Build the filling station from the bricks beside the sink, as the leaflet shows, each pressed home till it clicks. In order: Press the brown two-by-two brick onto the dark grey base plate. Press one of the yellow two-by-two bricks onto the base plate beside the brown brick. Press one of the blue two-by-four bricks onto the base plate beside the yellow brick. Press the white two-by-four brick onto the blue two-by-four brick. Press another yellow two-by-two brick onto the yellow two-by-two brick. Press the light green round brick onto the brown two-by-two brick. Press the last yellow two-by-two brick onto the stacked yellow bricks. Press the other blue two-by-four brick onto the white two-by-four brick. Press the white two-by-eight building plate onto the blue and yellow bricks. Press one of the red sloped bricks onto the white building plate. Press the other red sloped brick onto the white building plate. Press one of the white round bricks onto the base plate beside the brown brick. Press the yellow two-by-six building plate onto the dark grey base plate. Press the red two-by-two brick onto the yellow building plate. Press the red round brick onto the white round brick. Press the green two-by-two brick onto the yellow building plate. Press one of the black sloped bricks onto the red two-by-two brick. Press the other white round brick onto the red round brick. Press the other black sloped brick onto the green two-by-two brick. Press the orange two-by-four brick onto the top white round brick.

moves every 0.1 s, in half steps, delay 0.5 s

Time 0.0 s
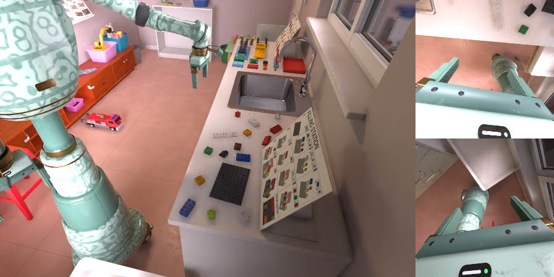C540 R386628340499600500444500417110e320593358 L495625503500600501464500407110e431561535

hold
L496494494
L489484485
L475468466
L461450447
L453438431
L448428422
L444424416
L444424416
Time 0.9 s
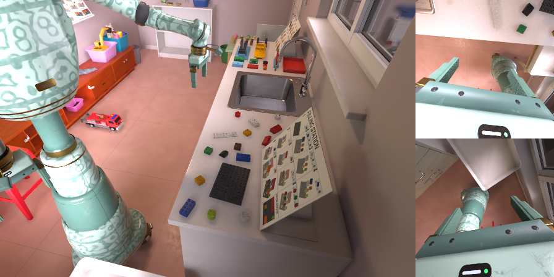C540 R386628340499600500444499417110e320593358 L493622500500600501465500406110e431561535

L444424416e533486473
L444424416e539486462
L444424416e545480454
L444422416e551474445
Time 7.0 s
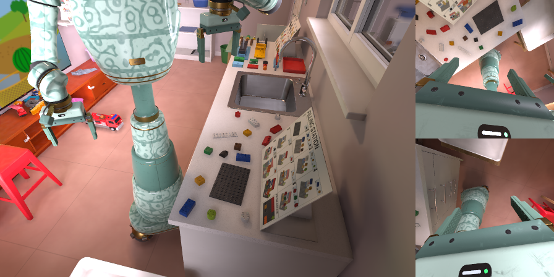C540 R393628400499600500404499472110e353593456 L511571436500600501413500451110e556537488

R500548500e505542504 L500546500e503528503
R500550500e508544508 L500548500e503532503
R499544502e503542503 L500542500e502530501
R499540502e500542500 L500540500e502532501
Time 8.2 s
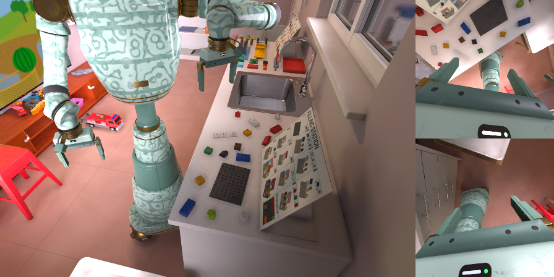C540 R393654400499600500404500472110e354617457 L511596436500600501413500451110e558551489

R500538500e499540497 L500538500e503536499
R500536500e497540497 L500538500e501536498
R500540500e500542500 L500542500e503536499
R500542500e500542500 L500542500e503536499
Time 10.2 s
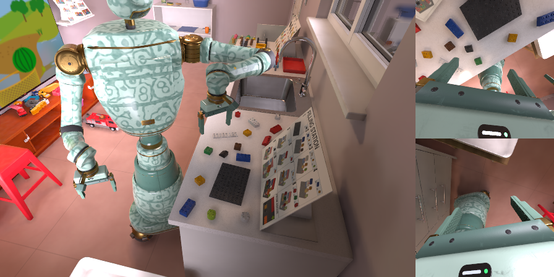C540 R393700400499600500404500472110e353663456 L511642435500600501413500451110e561591487

R499536502e494540493 L499536502e504536495
R500528500e489536489 L500528500e504532495
R500522500e491530490 L502522501e504524495
R500516500e496520494 L502514501e503514497
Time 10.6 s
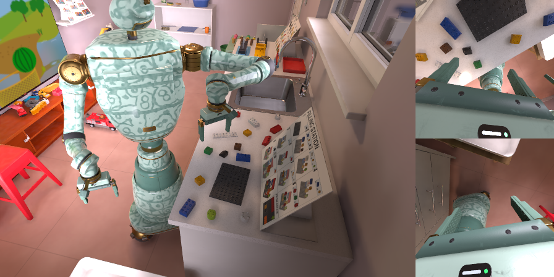C540 R393710400499600500404499472110e353674456 L511652435500600501413500451110e562601486

Re500510500 L499508502
hold
hold
hold
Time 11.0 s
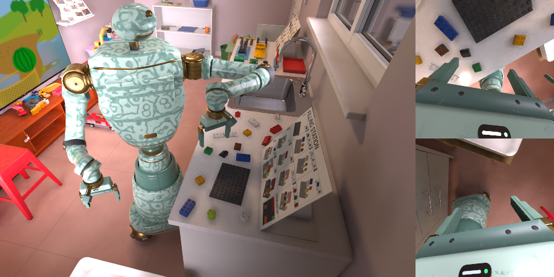C540 R393716400499600500404499472110e351681455 L511658436500600501413500451110e563607486

L517508516500490500491
L536514534500478500467
L554522553500462500500
L565528562500448500481
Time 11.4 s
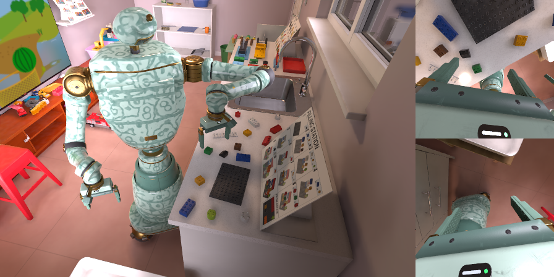C540 R393717400499600500404500472110e351684454 L511660436500600500413500450110e563609486

L572530567500440500500
L569532563500440500500
L567538562500442500500
L561542556501452498500
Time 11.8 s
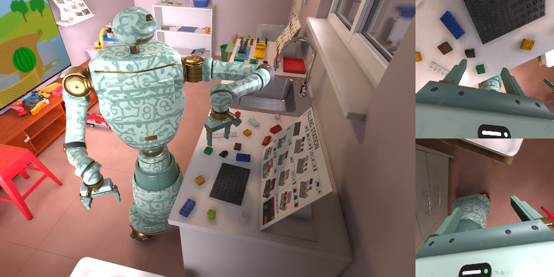C540 R393717400499600500404500472110e351684454 L517662440500600500419500441077e565610492

L542542539501470498500
L520536519500486500500
L508524508
hold
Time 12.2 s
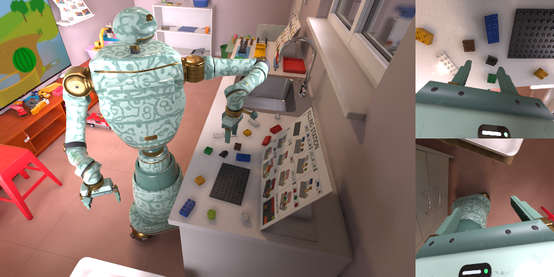C540 R393717400500600500404500472110e351684454 L532669454499600500453500412058e566611516

L500502500
hold
hold
hold
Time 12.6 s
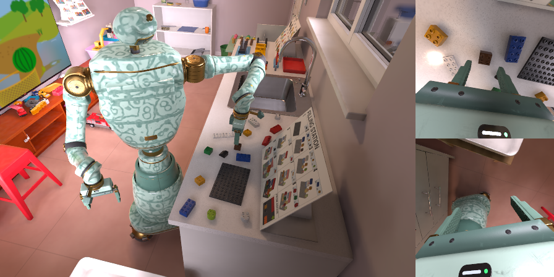C540 R393717400499600500404500472110e351684454 L540678462499600500472500404058e563611529

L503520499500498500490
L505540498501496498500
L505544498499496497500
L501534498498498499500
L500518500
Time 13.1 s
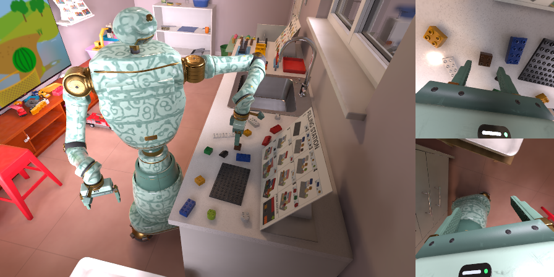C540 R393717400499600500404499472110e351684454 L540678462500600500471500404058e563611529

L499508502
hold
hold
hold
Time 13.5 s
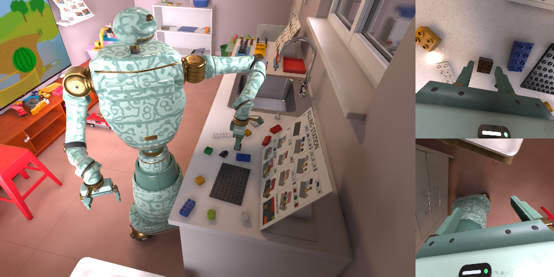C540 R393717400499600500404499472110e351684454 L541686461501600500474500403048e564612527

L500498500500500500460
L500498500500500500460
L500500500500500500463
L500500500
L500484500
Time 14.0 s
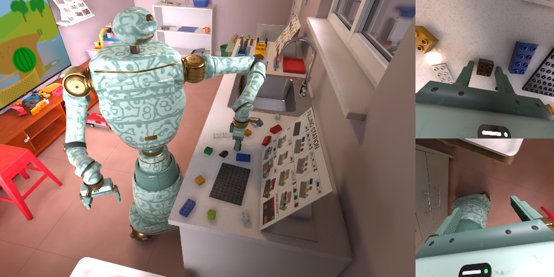C540 R393717400499600500404499472110e351684454 L541688461500600500474500404048e564612527

L500460496
L496438479
L493424449
L492434419502502501500
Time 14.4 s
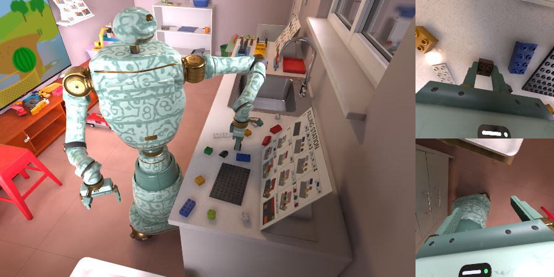C540 R393717400499600500404499472110e351684454 L541688461500600500474500404030e564612527

L491458392502504501500e516502388
L489480381
L488490378498502499500
L486496377498504499500
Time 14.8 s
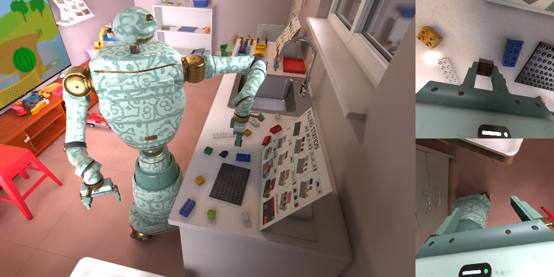C540 R393717400499600500404499472110e351684454 L541676456500600500474500404030e564611523

L488496378
L488496378496504498500
L487498380
L487502384496502498500
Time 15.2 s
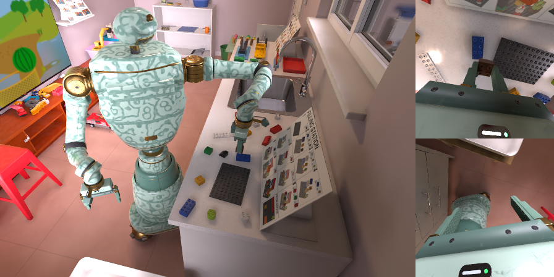C540 R393717400499600500404499472110e351684454 L539670434500600501472501404030e566612504

L490510394498502499500
L492526414498502499500
L494546446496502498500
L497552475
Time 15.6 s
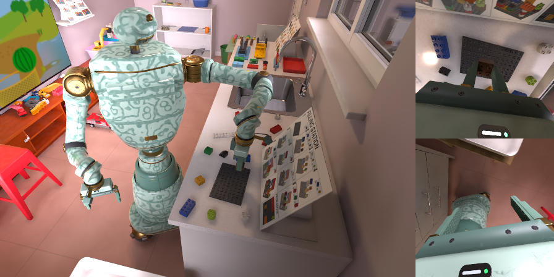C540 R393717400499600500404499472110e351684454 L536669408500600501469501405030e561612478

L501544492
L501528498
L500512500
hold
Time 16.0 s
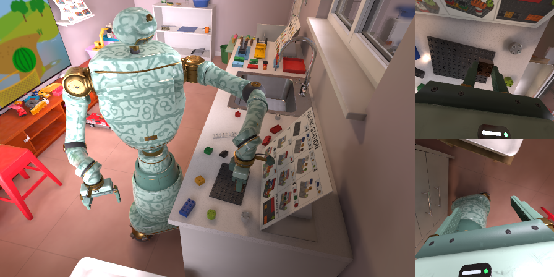C540 R393717400499600500404499472110e351684454 L534673387499600501468501405030e549614458

hold
hold
hold
hold
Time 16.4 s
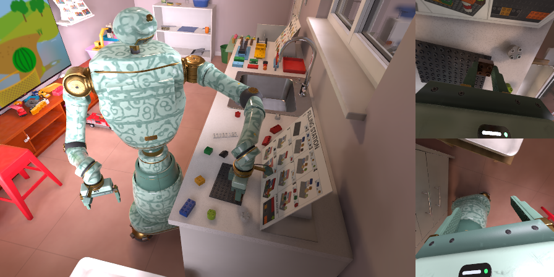C540 R393717400499600500404499472110e351684454 L534681385500600500468500405030e547619456

hold
L499506502
L499514502
L500518500
L500516500
L499512502
L499508502
L500510500
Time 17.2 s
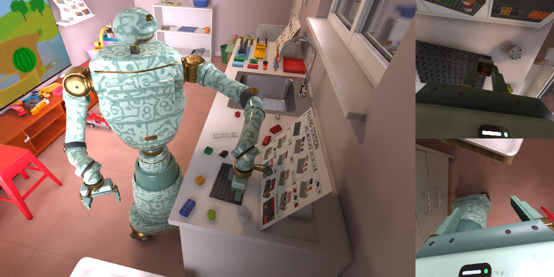C540 R393717400499600500404500472110e351684454 L534682385500600500468500405030e547620456

L500512500
L502518501
L502522501
hold
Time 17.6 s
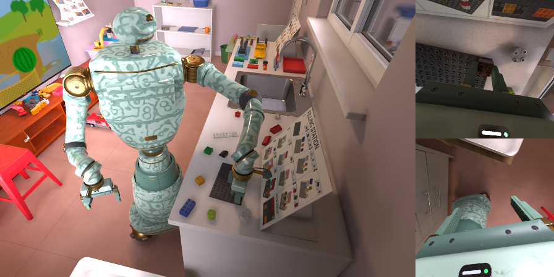C540 R393717400499600500404500472110e351684454 L533685385500600500468500405030e546622456

hold
hold
L500508500
L500502500502500501511
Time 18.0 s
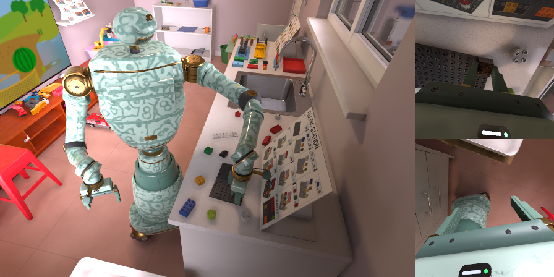C540 R393717400499600500404500472110e351684454 L533687385500600499468499405030e546622456

L499500502
hold
hold
hold
hold
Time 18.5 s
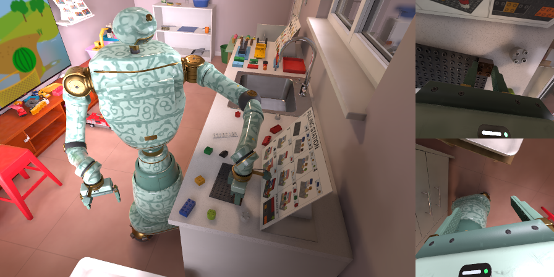C540 R393717400499600500404500472110e351684454 L533687385500600500468500405030e546622456

L500472500
L501442503
L508422518497504497500
R499500502 L515420537493508495503
L532448569492510494500
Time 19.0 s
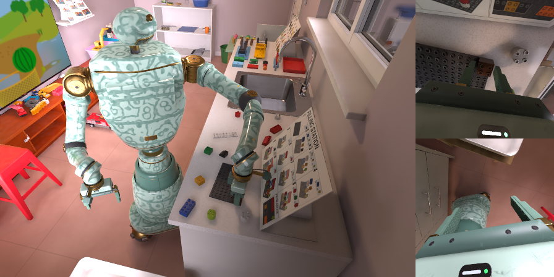C540 R393717400499600500404499472110e351684454 L533687385500600500468500405041e546622456

L545486601492512492503
L550504614490516492500
L550508614489518491503
L550506614489518489500
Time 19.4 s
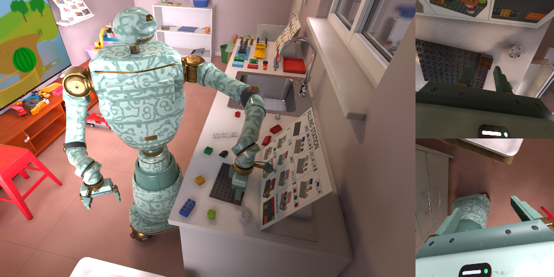C540 R393717400499600500404500472110e351684454 L534676387501600499467499406041e549617458

L548506613490518487503
L548508615488518486500
L545506616488518486500
L540504618489520485500
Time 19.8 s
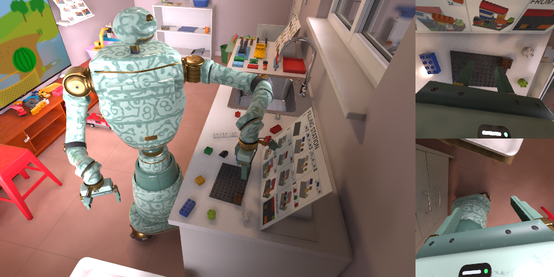C540 R393717400499600500404500472110e351684454 L543670405506599491458494410047e561614479

L536504617489520485505
L533504618489518485500e438470650
L534504616489518485500e421478638
L546502608490516483500e413484622
